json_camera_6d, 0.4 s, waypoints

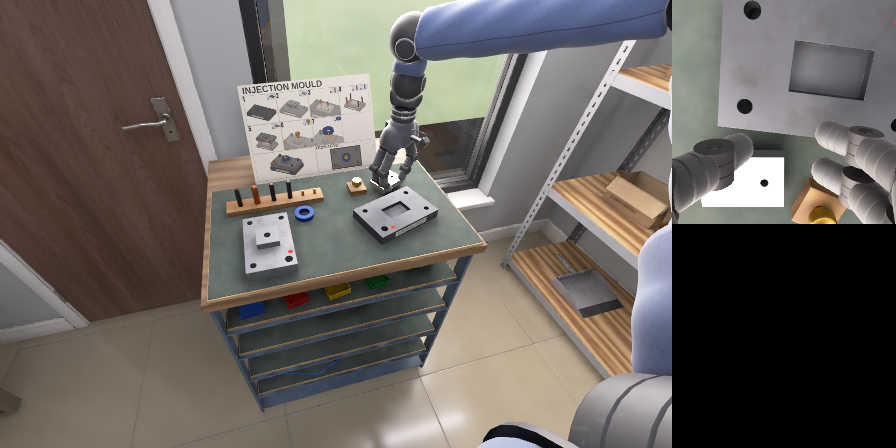R 163 -129 891, 0 73 69, -80 41 -43, 45, tips 0 -35 177, 15 33 178, -15 33 178. Camera 618, 0 -72 -69
{"arm": {"position": [0.163, -0.129, 0.891], "rotation": [0.598, 0.550, -0.583, -0.801, 0.411, -0.434], "gripper": 0.045, "thumb": [0.000, -0.035, 0.177], "index": [0.015, 0.033, 0.178], "middle": [-0.015, 0.033, 0.178]}}

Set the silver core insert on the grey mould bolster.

{"arm": {"position": [0.160, -0.163, 0.947], "rotation": [0.634, 0.532, -0.561, -0.773, 0.440, -0.456], "gripper": 0.102, "thumb": [0.000, -0.063, 0.176], "index": [0.015, 0.061, 0.177], "middle": [-0.015, 0.061, 0.177]}}
